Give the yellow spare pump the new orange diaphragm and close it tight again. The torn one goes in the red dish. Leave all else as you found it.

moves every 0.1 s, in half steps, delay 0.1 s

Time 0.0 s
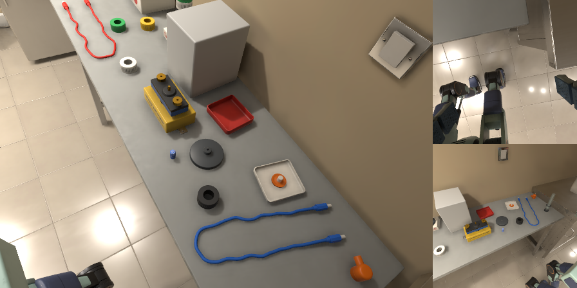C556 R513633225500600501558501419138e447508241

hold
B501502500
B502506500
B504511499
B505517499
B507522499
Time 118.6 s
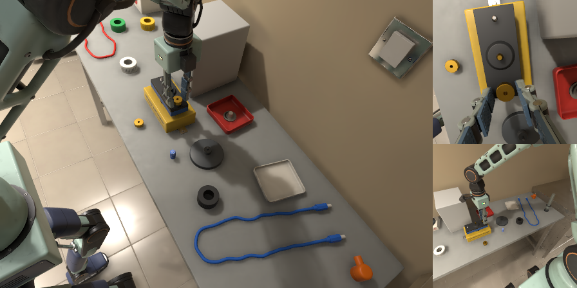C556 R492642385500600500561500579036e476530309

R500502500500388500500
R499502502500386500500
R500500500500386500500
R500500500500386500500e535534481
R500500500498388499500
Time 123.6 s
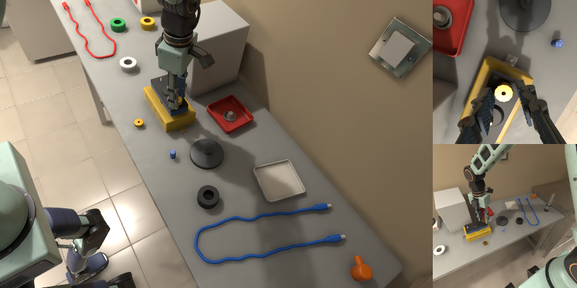C556 R491642384500600500478500402036e455522323

R499500502500388500500
R500502500500386500500e529508479
R500502500499386502500
R500500500499388502500
R499500502500386500500
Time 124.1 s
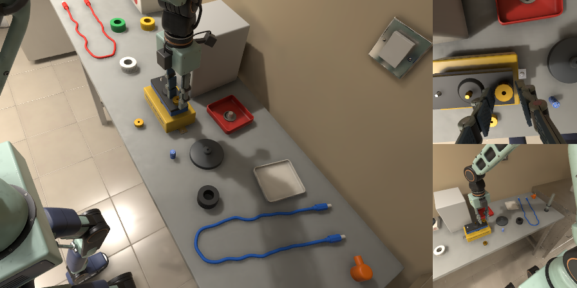C556 R492642384500600500576500435036e463524317

R500500500500386500500
R501500498500388500500
R500500500500388500500e535516477
R500500500500386500500
R500502500500386500500
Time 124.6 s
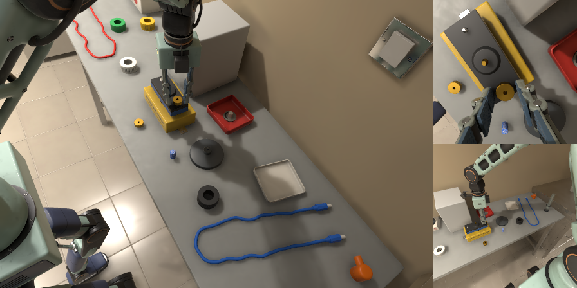C556 R492642384500600500589500545036e472528311

R499502502500386500500
R500500500498388499500
R500500500500388500500e536528479
R500500500500388500500
R500500500500386500500
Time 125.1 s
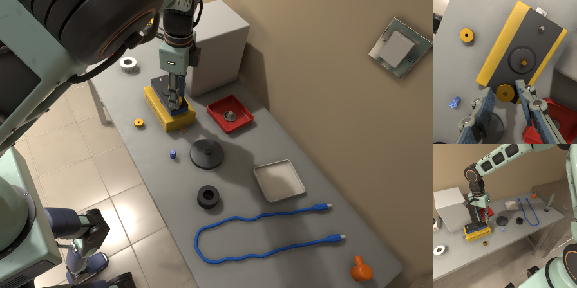C556 R492642385500600500513500599036e479533307

R499500502500388500500e535534481
R500502500500388500500
R501502498500394500482
R500500500500436500500
R499500502500476500500
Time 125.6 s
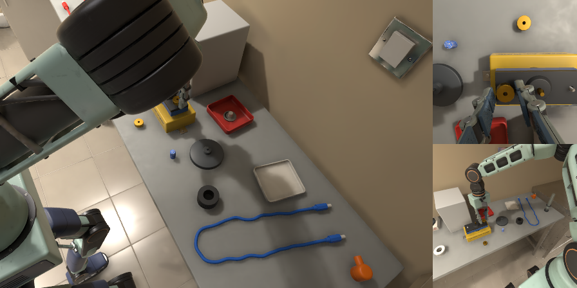C556 R492642384500600500423500564029e488542302

hold
hold
hold
R500500500500508500490
R500500500500548500500
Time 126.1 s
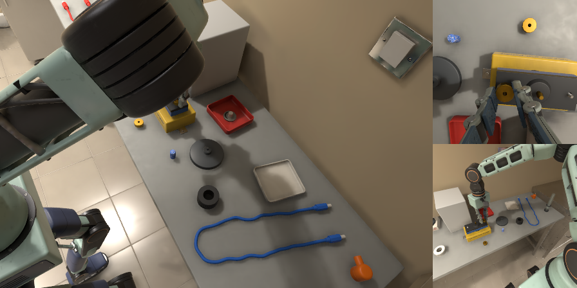C556 R492642385500600500421500561025e489543302

R500500500500592500500e479474511
R500500500500610500500
R500500500500614500500
R500500500500612500500
R500500500500612500500
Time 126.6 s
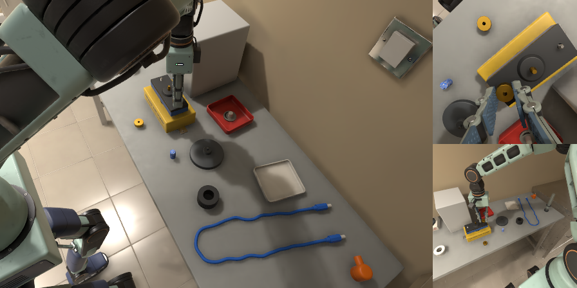C556 R492643385500600500497500600025e483536305

R501500498500614500500e468476518
R501500498500614500500
R499500497500614500500
R499500497500614500500
R499500497500614500500
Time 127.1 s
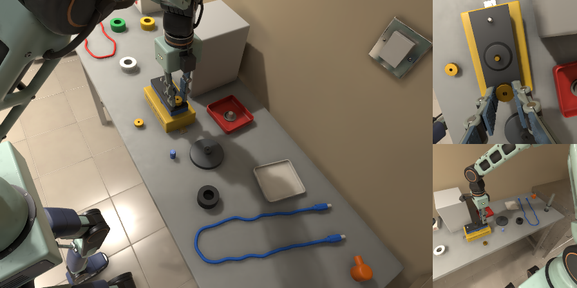C556 R492643385500600500586500550025e474529310

R499500497498614499500e471484519
R499500497498614499500
R499500497500614500500
R499500497500612500500
R499500497500614500500
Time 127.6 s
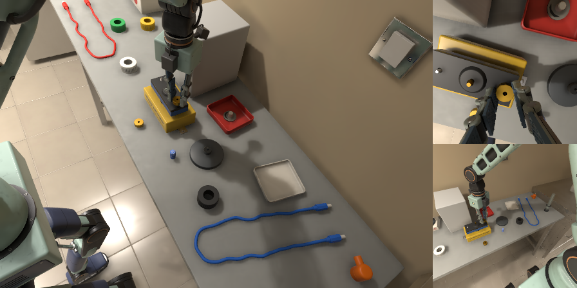C556 R492643385500600501579500438025e463524317

R499500497500612500500
R499500497500614500500e479494516
R499500497500612500500
R499500497500614500500
R499500497500612500500
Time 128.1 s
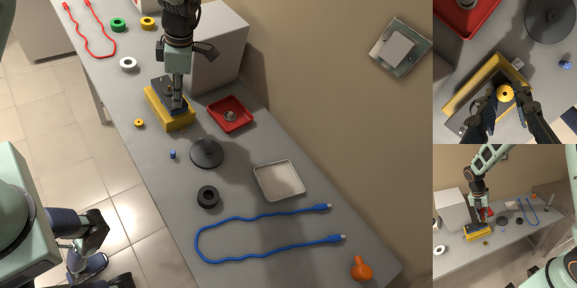C556 R492643385500600500483500401025e457522322

R499500497500612500500
R499500497500612500500
R499500497500612500500
R499500497501614498500
R499500497501598498511e484498509
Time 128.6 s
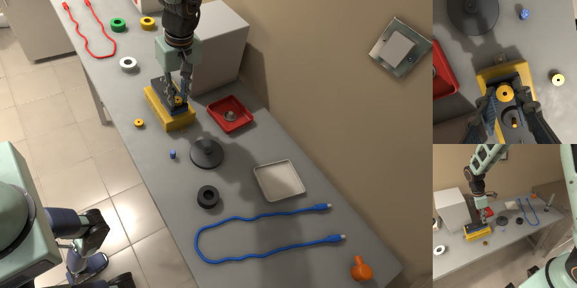C556 R492643385500600500409500458025e452521326

R499500497498516499500
R501500498498432499500
R502500501500392500500
R500500500500388500500
R498500499500388500500
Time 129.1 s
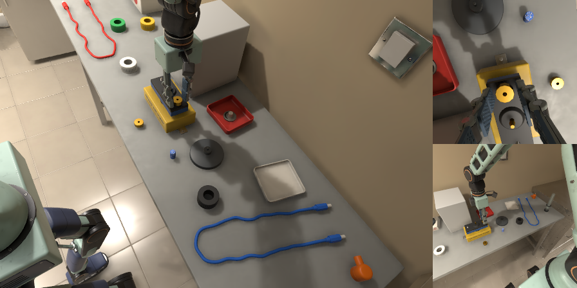C556 R492643385500600500424500435036e452521325

R500500500500388500500
R500500500500386500500
R500500500499388502500e529508481
R500500500497388501500
R502502501500386500500
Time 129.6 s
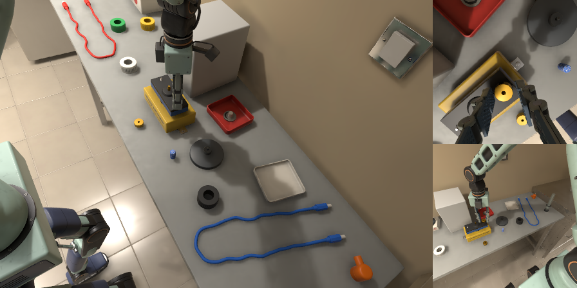C556 R491643384500600500521500402036e458522321

R499502502500386500500
R500500500500386500500e531510480
R500500500500386500500
R500500500500386500500
R499500502500388500500
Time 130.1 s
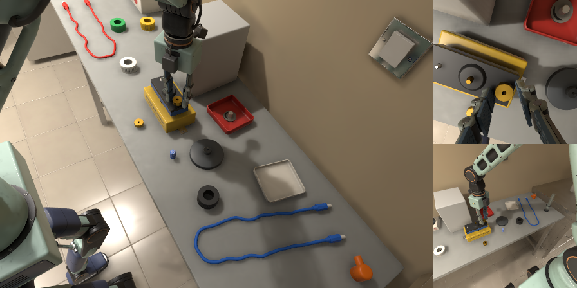C556 R492643384500600500596500473036e466525315

R500500500498386499500
R501500498498386499500e536520479
R500500500499388502500
R500502500499386502500
R499502502500388500500
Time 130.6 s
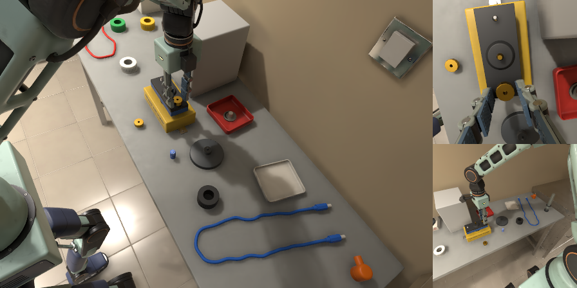C556 R492643384500600500570500571036e474529310

R499500502500386500500
R500500500500386500500e536530479
R500500500500386500500
R500502500500386500500
R498502499500386500500e534536483
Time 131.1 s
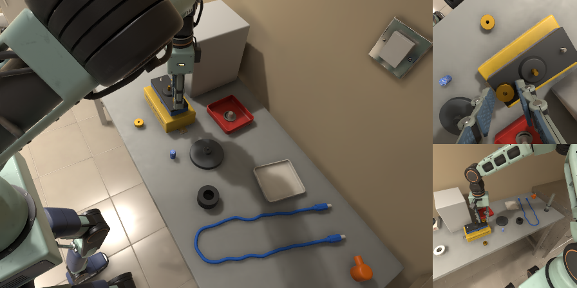C556 R492643385500600500470500595036e483537305

R500500500500396500500
R500500500500434500500
R500500500500478500500
hold
hold
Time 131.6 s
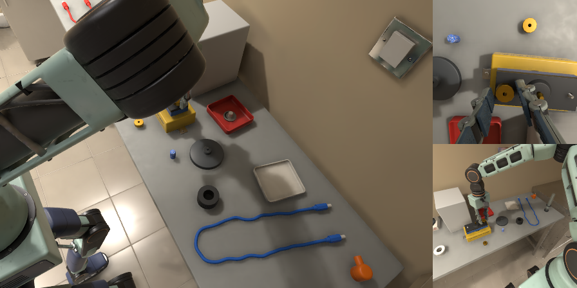C556 R492643384500600500421500561036e489543301

R500500500500500500482
hold
hold
hold
hold
hold
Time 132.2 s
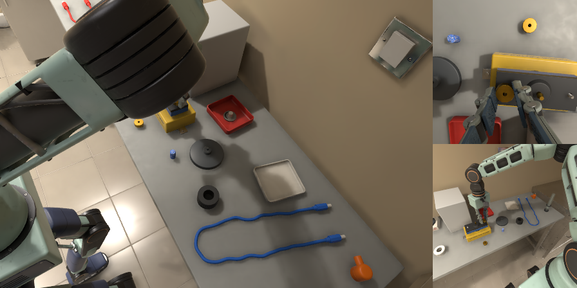C556 R492643384500600500420500561026e489543301

R500500500500526500500
R500500500500572500490
R500500500500602500500
R500500500500612500500e470470516
R500500500500614500500
